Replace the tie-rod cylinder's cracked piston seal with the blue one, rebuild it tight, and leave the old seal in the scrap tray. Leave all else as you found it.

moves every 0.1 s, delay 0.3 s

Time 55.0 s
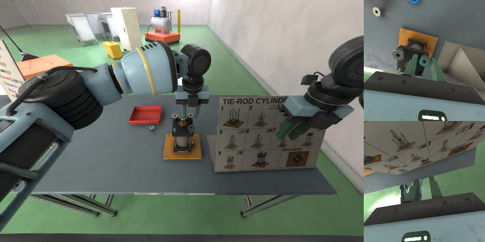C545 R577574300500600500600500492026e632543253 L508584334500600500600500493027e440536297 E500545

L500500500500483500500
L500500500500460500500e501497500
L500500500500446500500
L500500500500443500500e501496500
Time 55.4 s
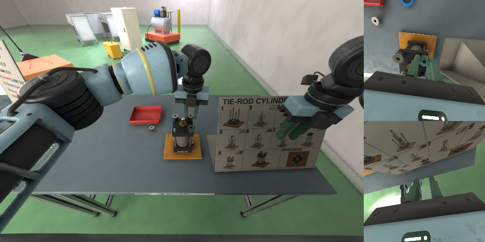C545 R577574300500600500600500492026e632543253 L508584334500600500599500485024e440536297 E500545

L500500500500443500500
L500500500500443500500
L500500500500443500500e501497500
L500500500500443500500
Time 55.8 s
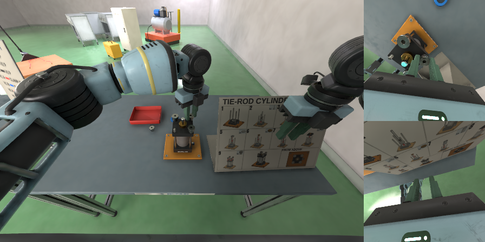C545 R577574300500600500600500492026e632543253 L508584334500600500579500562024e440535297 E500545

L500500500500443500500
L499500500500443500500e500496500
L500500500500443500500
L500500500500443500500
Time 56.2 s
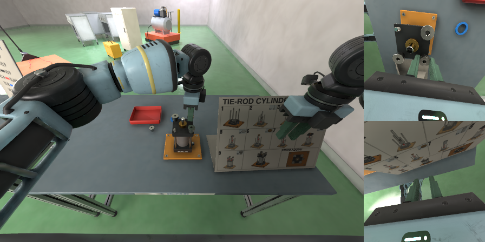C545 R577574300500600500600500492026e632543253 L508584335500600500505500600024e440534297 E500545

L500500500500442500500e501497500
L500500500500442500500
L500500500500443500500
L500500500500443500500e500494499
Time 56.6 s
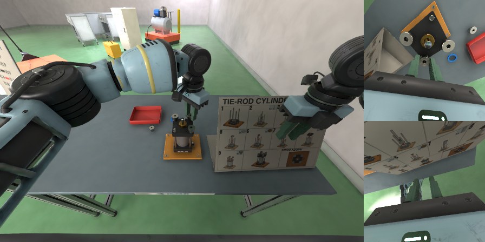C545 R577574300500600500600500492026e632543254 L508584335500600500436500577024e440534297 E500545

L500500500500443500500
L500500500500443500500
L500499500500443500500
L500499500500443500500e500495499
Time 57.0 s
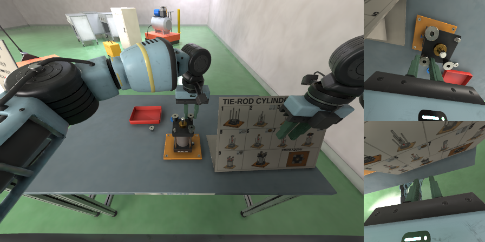C545 R577574300500600500600500492026e632543254 L508584335500600500400500491024e440532297 E500545

L500499500500443500500
L500499500500443500500e500495499
L500499500500443500500
L500499500500457500500e500495499
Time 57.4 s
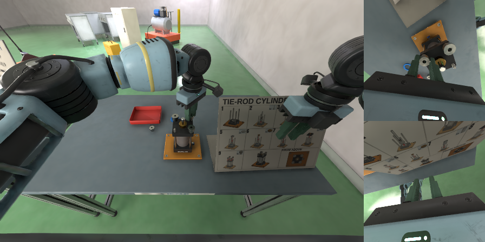C545 R577574301500600500600500492026e632543254 L508584335500600500441500419024e440531297 E500545

L500499500500480500500
hold
hold
hold
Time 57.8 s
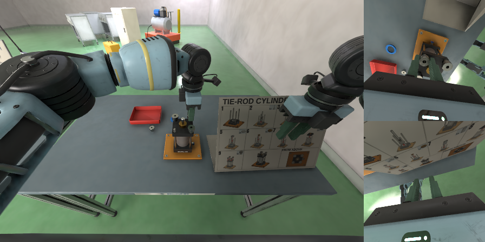C545 R577574300500600500600500492026e632543253 L508584334500600500507500400024e440529296 E500545

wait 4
L500498500500500500510
hold
L500500500
hold
L500501500500506500500
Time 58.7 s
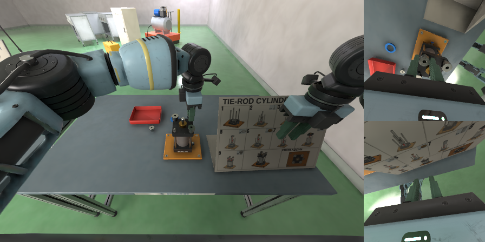C545 R577574300500600500600500492026e632543253 L508583334500600500508500400034e440528296 E500545

L500500500500527500500
L500500500500548500500e499502500
L500500500500557500500
L500500500500558500500
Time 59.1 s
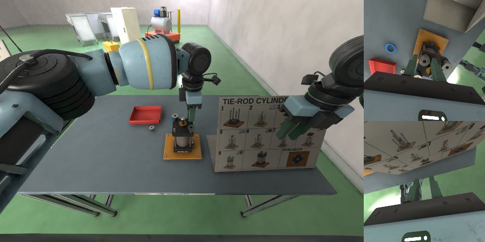C545 R577574300500600500600500492026e632543253 L508583334500600500505500400034e440528296 E500545

L500501500500557500500
L500500500500557500500e500501500
L500500500500557500500
L500500500500557500500
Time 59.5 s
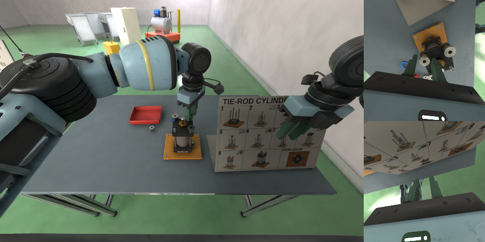C545 R577574300500600500600500492026e632543254 L508583334500600500433500426034e440530296 E500545

L500501500500557500500
L500500500500557500500e502502501
L500500500500557501500
L500499500500557500500
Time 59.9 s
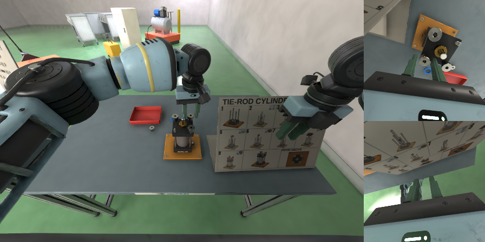C545 R577574301500600500600500492026e632543254 L508584335500600500400500491034e440532297 E500545

L500500500500557500500e499502500
L499500500500557500500
L500500500500557500500
L500500500500557500500e500501500
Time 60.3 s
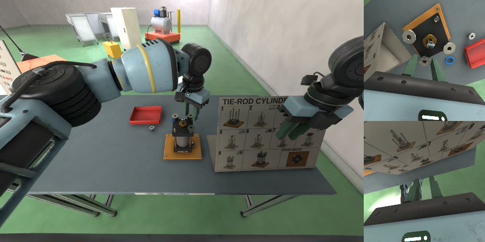C545 R577574301500600500600500492026e632543254 L508584335500600500435500576034e440534297 E500545

L500501500500557500500
L500500500500557500500
L500500500500557500500e499502500
L500500500501557500500
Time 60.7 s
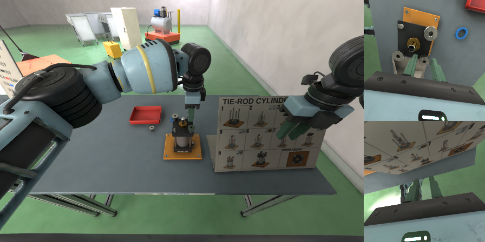C545 R577574300500600500600500492026e632543253 L507584335500600500515500599034e440535297 E500545

L500500500501550500483
L500500500500529500500
hold
L500500499500501500500
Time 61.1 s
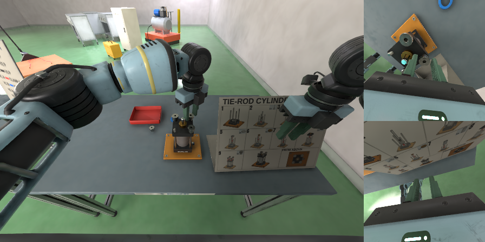C545 R577574300500600500600500492026e632543253 L508583334500600500584500554034e440535297 E500545

L500500499500493500500e501496500
L500500500500472500500
L500500500500452500500
L500500500500444500500e502496500
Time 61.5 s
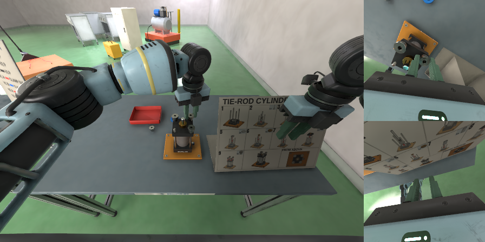C545 R577574300500600500600500492026e632543253 L508583335500600501595500530025e440536297 E500545

L500500500500443500500
L500499500500443500500
L500499500500443500500e501499500
L500499500500443500500
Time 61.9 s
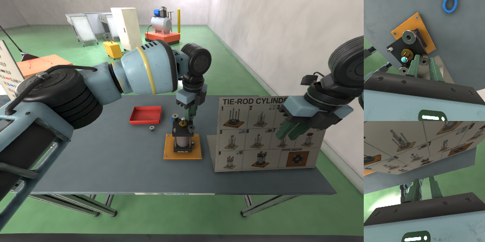C545 R577574300500600500600500492026e632543254 L508584335500600500562500579025e440535297 E500545

L500499500500443500500e500495499
L500499500500443500500
L500499500500442500500
L500499500500442500500e499495499
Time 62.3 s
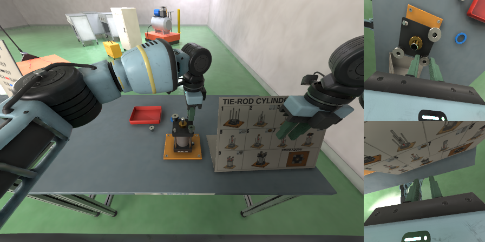C545 R577574300500600500600500492026e632543253 L508584334499600500482500598025e440534297 E500545

L500499500500443500500
L500499500500443500500
L500499501500443500500e499497499
L500499501500443500500
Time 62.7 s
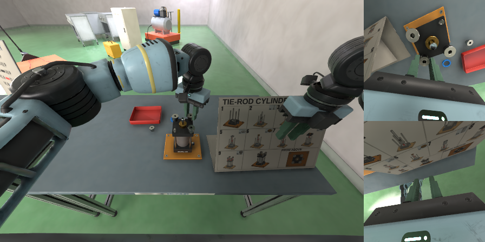C545 R577574301500600500600500492026e632543253 L508584334500600499413500550025e441533297 E500545

L500499501501443500500
L500499501501443500500e499494499
L500499500500443500500
L500499500500442500500e500494499
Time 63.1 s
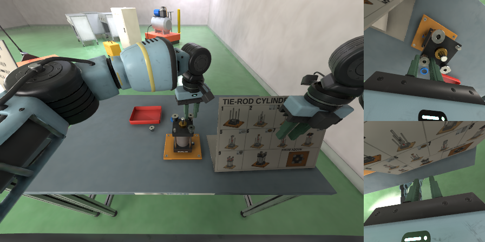C545 R577574300500600500600500492026e632543254 L508584334500600499405500468025e441532297 E500545

L500499500500441500500
L500499500500450500500
L500497500500473500500
L500495500500492500500
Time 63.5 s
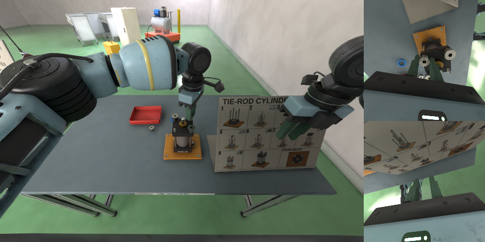C545 R577574300500600500600500492026e632543253 L508583334500600500462500407025e440529296 E500545

hold
hold
L500500500500500500500
hold
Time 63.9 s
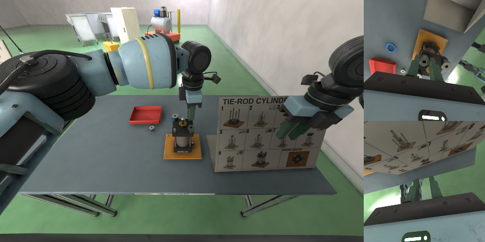C545 R577574300500600500600500492026e632543253 L508582335500600500508500400025e440528296 E500545

L500499500
L500495500e499494498
L499490500500501500500
L496484501500503500500
L489481503500508500500
L477481505500518501500
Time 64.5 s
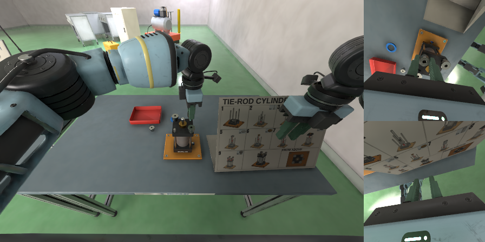C545 R577574300500600500600500492026e632543253 L508581334501600500508500400025e440527296 E500545

L465487506500529501500
L454496507500540501500e463499499
L448506505500547502500e456503497
L448516501501550503500e452510494
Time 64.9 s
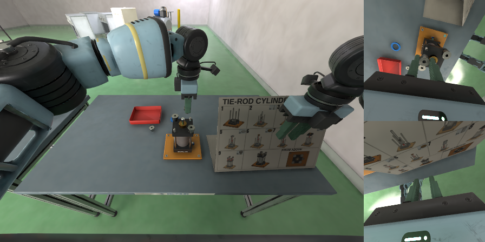C545 R577574300500600500600500492026e632543253 L504574335500600500499500400025e437524295 E500545

L450524497501551502500e452515493
L453528495501551501500e453516490
L456532494501550501500
L458535493501550501500
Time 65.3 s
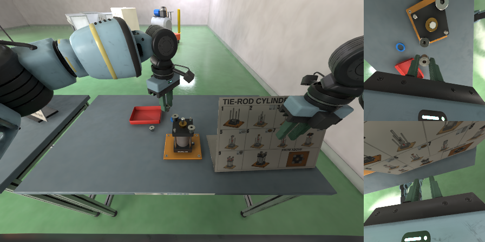C545 R577574300500600500600500492026e632543253 L484574338498600502441500419025e418526294 E500545

L458536492500549501500
L458536491498549501500e466519483
L459536492497548501500e469517482
L461536493497545501500e475516484
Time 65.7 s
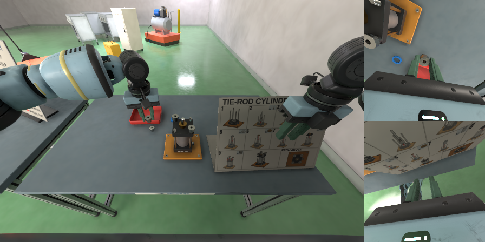C545 R577574301500600500600500492026e632543253 L462590336500600505400500491025e398535290 E500545

L466536494498539502500e482515487
L476533496499528502500
L486531497499516501500
L494526499499507501500
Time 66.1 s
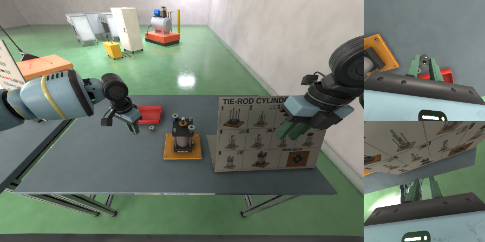C545 R577574300500600500600500492026e632543253 L444605333501600501419500558025e385542282 E500545

L498517500
L500509500
L500504500
hold
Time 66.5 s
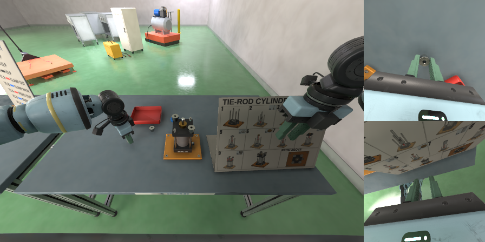C545 R577574301500600500600500492026e632543253 L437619332500600500438500579025e382549280 E500545

L501501500500500499511
hold
L500500500500500500500
hold
